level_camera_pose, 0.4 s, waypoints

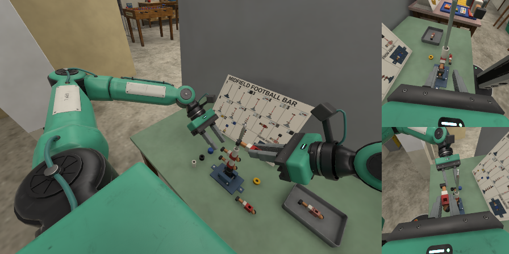R 170 308 233, -55 59 59, 72 -1 69, 18. L 101 416 351, 59 59 -56, -69 0 -73, 38. Base. Camera 608, 0 69 72, 100 0 0
R543577308445559559572499569018 L525604338559559444431500427038 B500500500

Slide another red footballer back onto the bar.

R543564316445559559572499569014 L508619343559559444431500427038
